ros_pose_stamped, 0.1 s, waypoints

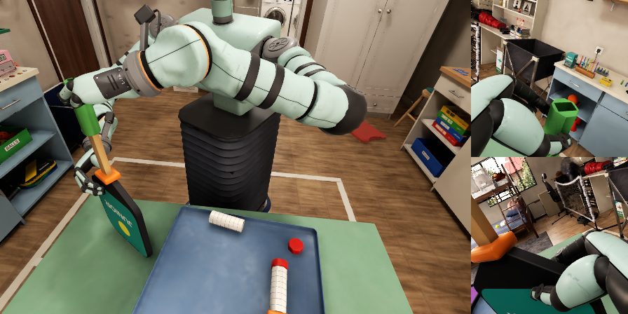R 588 68 187, 5 94 -34, 100 -5 0, 8, tips 12 28 104, 17 48 105, 3 49 105. L 588 108 415, -2 -86 -52, -100 2 0, 12, tips 14 -22 104, 14 -56 105, 5 -37 52. Base. Camera 756 525 599, -66 -43 -62, -57 82 5
right_pose: {position: {x: 0.5885, y: 0.0676, z: 0.1865}, orientation: {x: -0.593, y: -0.564, z: -0.416, w: 0.397}}
right_gripper: {position: 0.0078}
right_thumb: {thumb_x: 0.0125, thumb_y: 0.0283, thumb_z: 0.1045}
right_index: {index_x: 0.0169, index_y: 0.0483, index_z: 0.1054}
right_middle: {middle_x: 0.0035, middle_y: 0.0490, middle_z: 0.1055}
left_pose: {position: {x: 0.5882, y: 0.1080, z: 0.4148}, orientation: {x: 0.610, y: -0.621, z: 0.344, w: 0.352}}
left_gripper: {position: 0.0118}
left_thumb: {thumb_x: 0.0138, thumb_y: -0.0222, thumb_z: 0.1041}
left_index: {index_x: 0.0141, index_y: -0.0559, index_z: 0.1051}
left_middle: {middle_x: 0.0052, middle_y: -0.0374, middle_z: 0.0524}
base: {forward: 0.0000, left: 0.0000, turn_left: 0.000}

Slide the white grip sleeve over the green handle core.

right_pose: {position: {x: 0.5888, y: 0.0681, z: 0.1839}, orientation: {x: -0.596, y: -0.561, z: -0.420, w: 0.393}}
right_gripper: {position: 0.0000}
right_thumb: {thumb_x: 0.0143, thumb_y: 0.0611, thumb_z: 0.0875}
right_index: {index_x: 0.0161, index_y: 0.0261, index_z: 0.0944}
right_middle: {middle_x: 0.0040, middle_y: 0.0378, middle_z: 0.1003}
left_pose: {position: {x: 0.5886, y: 0.1083, z: 0.4126}, orientation: {x: 0.610, y: -0.621, z: 0.344, w: 0.352}}
left_gripper: {position: 0.0000}
left_thumb: {thumb_x: 0.0159, thumb_y: -0.0402, thumb_z: 0.0983}
left_index: {index_x: 0.0158, index_y: -0.0380, index_z: 0.0985}
left_middle: {middle_x: 0.0052, middle_y: -0.0375, middle_z: 0.0533}
